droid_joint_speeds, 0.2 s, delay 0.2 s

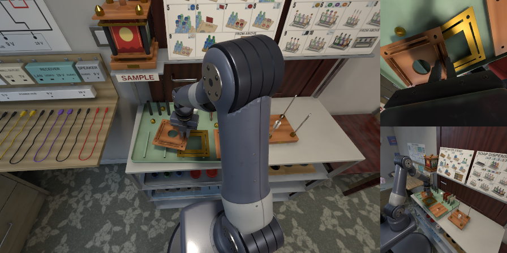R joints -20 34 95 0 51 36, 454 147 85, 0 0 -100, -27 -96 0, 14. Torso joints 492. Base. Camera 17 150 691, 62 -4 -78, -6 -100 0

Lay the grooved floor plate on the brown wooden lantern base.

[0.51, -0.26, 0.05, -0.03, 0.22, 0.09, 1.00, 0.000, 0.000, 0.000, 0.00]
